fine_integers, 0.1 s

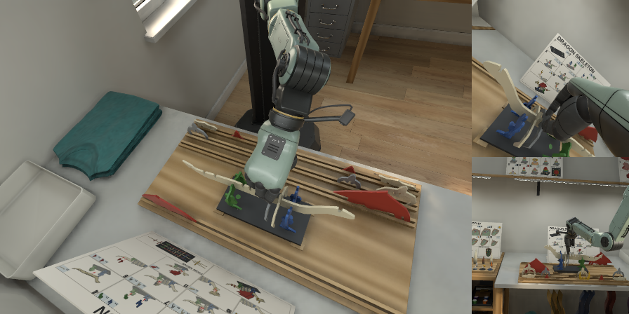R 715 15 154, 4 -10 -99, 91 -40 8, 2, tips 20 40 148, 21 69 150, 8 54 76, -13 51 67. Base. Camera 936 26 656, -52 -17 -84, -10 99 -14
71498,1454,15354,25464,16523,-253,237,1965,4047,14813,2145,6942,15027,807,5444,7571,-1337,5144,6705,0,0,0

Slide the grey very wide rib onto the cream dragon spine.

71507,1455,14843,25454,16525,-238,0,2042,4806,14597,2247,6164,14794,801,5354,7617,-1332,5062,6756,21,1,0
